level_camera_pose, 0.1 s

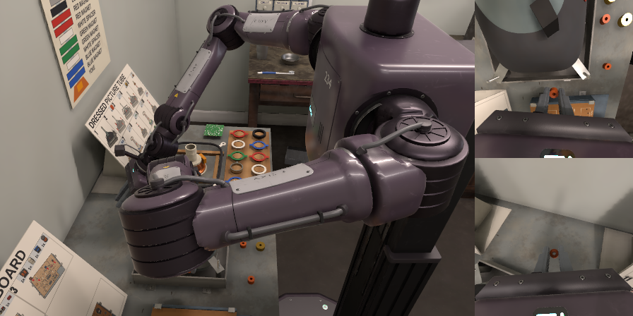R -311 734 737, -60 77 -22, -35 -1 94, 17. L -101 737 527, 1 100 0, 98 -1 -18, 17. Base. Camera 834, 1 61 79, 100 -2 0
R422683434440577478465499594017 L475684382501600500598499482017 B500500500

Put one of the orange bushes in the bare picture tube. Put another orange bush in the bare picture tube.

R435679443441577474459500591011 L461679386500600500597500477011
